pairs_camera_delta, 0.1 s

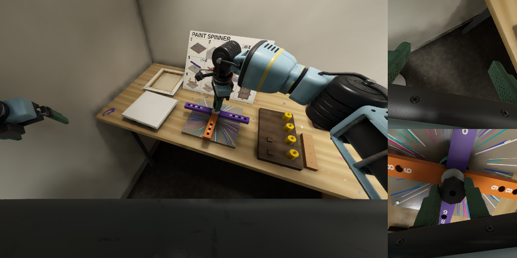R 101 -104 577, -1 60 80, -10 -79 60, 32. L -461 -4 395, -22 24 95, 86 -41 30, 110. Base. Head 0 53. Camera 505, 0 -60 -80

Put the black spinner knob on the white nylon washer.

R: position x=-1 y=+4 z=+5 rotation rx=+0.0 ry=+0.0 rz=+0.1 grip=-31 | L: position x=+0 y=+0 z=+0
